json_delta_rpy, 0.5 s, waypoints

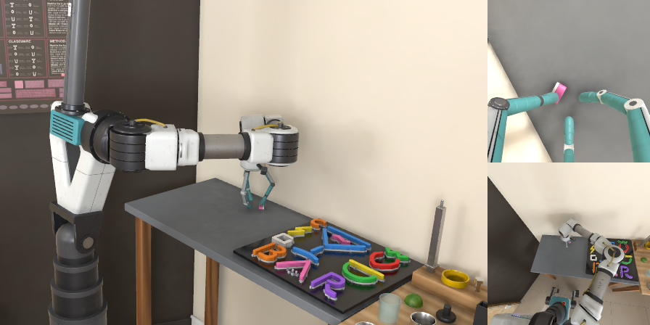R 656 -62 22, 20 9 -98, -65 76 -7, 37, tips 0 -25 200, 21 13 200, -22 13 199. Base. Camera -766 -1399 833, 67 66 -32, 71 -70 5

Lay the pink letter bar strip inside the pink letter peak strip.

{"arm": {"position": {"x": -28.1, "y": -22.5, "z": -2.6}, "rotation": {"roll": 0.0, "pitch": 0.7, "yaw": -0.1}, "thumb": {"thumb_x": 0.0, "thumb_y": -0.9, "thumb_z": 0.0}, "index": {"index_x": -0.3, "index_y": 0.3, "index_z": 0.0}, "middle": {"middle_x": 0.2, "middle_y": -0.2, "middle_z": -0.1}}, "base": {"forward": -0.1, "left": 0.0, "turn_left": 0.0}}
